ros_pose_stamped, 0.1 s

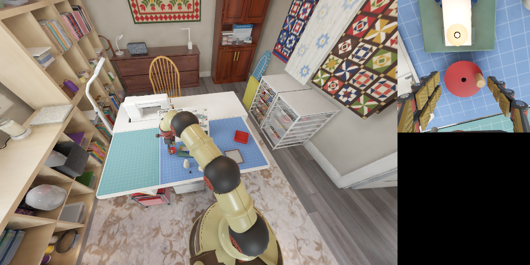R 699 222 46, 0 0 -100, -95 33 0, 82. Camera 56 174 987, 61 -18 -77, -28 -96 0
pose: {position: {x: 0.6993, y: 0.2219, z: 0.0457}, orientation: {x: -0.580, y: 0.814, z: 0.000, w: 0.001}}
gripper: {position: 0.0819}

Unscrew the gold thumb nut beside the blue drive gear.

pose: {position: {x: 0.6986, y: 0.2182, z: 0.0759}, orientation: {x: -0.570, y: 0.822, z: -0.001, w: 0.001}}
